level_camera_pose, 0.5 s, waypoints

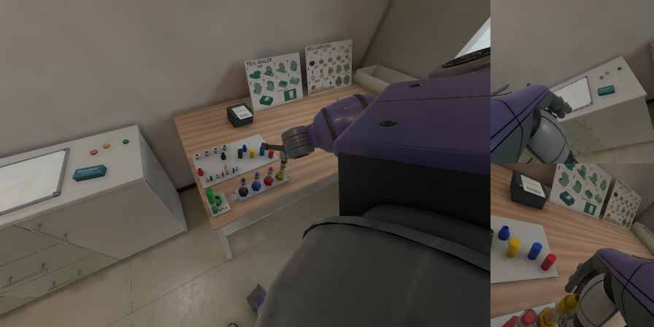R 148 478 409, 0 100 0, 29 0 96, 32, tips 15 23 125, 23 70 126, 6 70 125, -10 40 63. L -469 133 18, 0 100 0, 71 0 -71, 96, tips 15 12 123, 21 -106 124, 4 -106 125, -13 -107 122. Base. Head -45 50. Camera 578, 0 77 64, 100 0 0
R537620352500600500529500596032t500500500i500500500m500500500r500500500 L383533254500600500571500429096t500500500i500500500m500500500r500500500 B500500500 E500500

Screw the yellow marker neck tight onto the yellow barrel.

R537620352500600500440500580031m500499500r500500502
